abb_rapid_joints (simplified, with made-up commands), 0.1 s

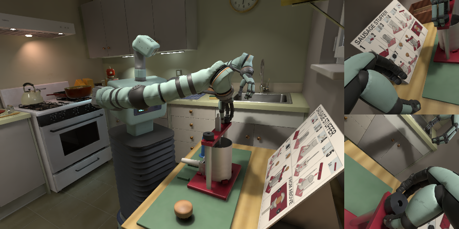R joints 101 20 -52 39 142 -106 -25, 582 44 219, -1 0 -100, -20 98 0, 39, tips 12 13 105, 18 64 105, 4 65 105. L joints 80 92 -54 98 141 -75 28, 509 302 261, -15 -31 -94, -91 42 0, 39, tips 13 -13 104, 18 -65 106, 4 -65 105. Torso joints 226. Base. Camera 976 -551 448, -74 61 -28, 65 76 -6
T_ROB_R: MoveAbsJ [101.5,19.8,-51.9,39.1,141.6,-105.9,-25.1], v10, fine, tool0;
T_ROB_R: g_MoveTo 38.7;
T_ROB_R: Set_thumb [12.4,13.2,104.7];
T_ROB_R: Set_index [17.7,64.3,105.0];
T_ROB_R: Set_middle [3.5,64.7,104.8];
T_ROB_L: MoveAbsJ [79.9,92.5,-53.6,97.6,140.8,-75.1,27.8], v10, fine, tool0;
T_ROB_L: g_MoveTo 39.4;
T_ROB_L: Set_thumb [13.0,-13.5,104.2];
T_ROB_L: Set_index [17.7,-65.4,105.6];
T_ROB_L: Set_middle [3.6,-65.5,105.0];
Set_torso [225.5];
Set_base [0.0,0.0,0.0];

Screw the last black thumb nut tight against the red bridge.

T_ROB_R: MoveAbsJ [102.0,19.1,-51.6,37.2,142.2,-107.6,-26.7], v80, fine, tool0;
T_ROB_R: g_MoveTo 39.1;
T_ROB_R: Set_thumb [12.2,12.6,104.7];
T_ROB_R: Set_index [17.7,63.5,105.0];
T_ROB_R: Set_middle [3.6,64.4,104.7];
T_ROB_L: MoveAbsJ [80.0,92.4,-53.6,97.7,140.6,-75.1,28.1], v10, fine, tool0;
T_ROB_L: g_MoveTo 39.9;
T_ROB_L: Set_thumb [13.1,-13.2,104.2];
T_ROB_L: Set_index [17.6,-66.1,105.5];
T_ROB_L: Set_middle [3.6,-66.1,104.9];
